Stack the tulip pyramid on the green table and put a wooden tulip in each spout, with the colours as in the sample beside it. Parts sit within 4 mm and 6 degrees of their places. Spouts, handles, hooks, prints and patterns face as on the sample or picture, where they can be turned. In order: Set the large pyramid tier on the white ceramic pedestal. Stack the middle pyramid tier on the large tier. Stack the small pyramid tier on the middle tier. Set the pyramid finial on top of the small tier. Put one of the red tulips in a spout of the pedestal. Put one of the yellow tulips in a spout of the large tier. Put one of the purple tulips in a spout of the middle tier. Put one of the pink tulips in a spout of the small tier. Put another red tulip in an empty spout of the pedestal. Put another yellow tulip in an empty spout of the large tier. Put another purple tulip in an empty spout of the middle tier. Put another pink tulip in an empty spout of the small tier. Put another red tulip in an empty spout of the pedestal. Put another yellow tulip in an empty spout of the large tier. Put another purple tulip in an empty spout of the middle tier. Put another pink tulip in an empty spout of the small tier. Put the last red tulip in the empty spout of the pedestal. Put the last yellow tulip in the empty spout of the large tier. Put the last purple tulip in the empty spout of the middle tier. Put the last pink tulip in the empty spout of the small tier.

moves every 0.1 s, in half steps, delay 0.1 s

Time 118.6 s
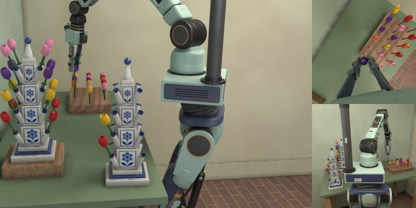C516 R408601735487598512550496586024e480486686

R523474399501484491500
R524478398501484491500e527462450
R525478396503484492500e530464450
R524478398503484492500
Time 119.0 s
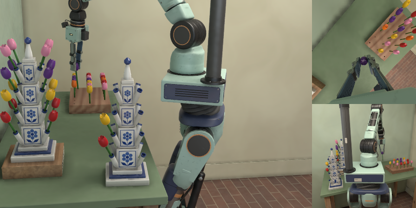C516 R414595713491599514539491592024e486475673

R523478399503482492500
R524480398503482492500
R525478396501484491500
R524478395501484491500
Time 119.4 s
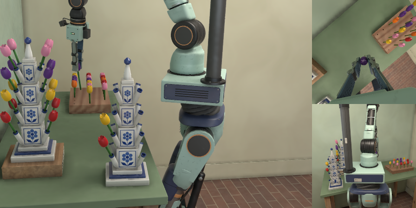C516 R419590690494599516526486596024e492469662

R523480399503484492500
R524480398503484492500
R525478396501482491500
R523478397501482491500
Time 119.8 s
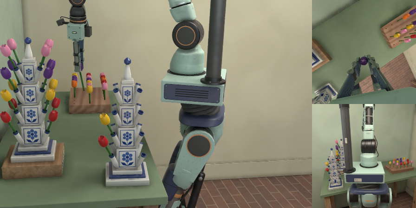C516 R425585668497598518513483598024e498465653

R524480398501484491500
R524480398501484491500
R524480398501484491500
R524480398501484491500
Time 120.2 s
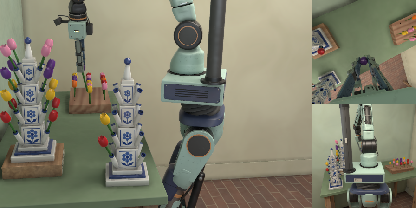C516 R429581648500598519501481598024e501463646

R524480395500484493500
R524478395498484492500
R523480397500484490500
R523480397501482491500
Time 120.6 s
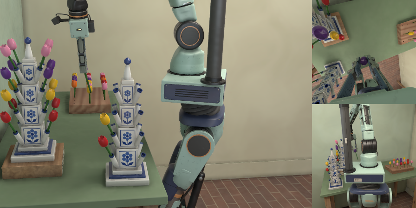C516 R435576622504598521486480597024e501464641

R524480398501482491500
R525478396500484493500
R524480398498484492500
R524482398500484490500
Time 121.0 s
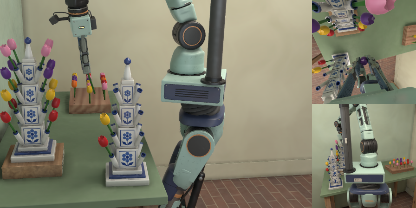C516 R441571599507597523472480594024e496466635

R524480398500484490500
R524482398500484493500
R525482396498484492500e464532453
R524484398500484490500e463538448
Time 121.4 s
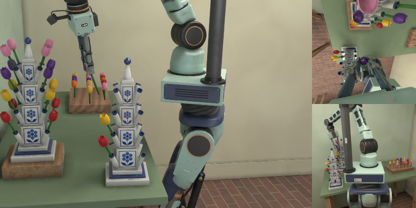C516 R445567580511596524461482590024e489471625

R526488399500482490500e469542440
R531494398498482492500e475544434
R533508413498484492500
R533522435498486492500
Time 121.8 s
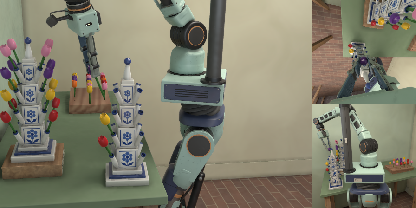C516 R452564554514595526447485583024e482480612

R525532467499490494500
R517530492
R508518503498498499500
hold
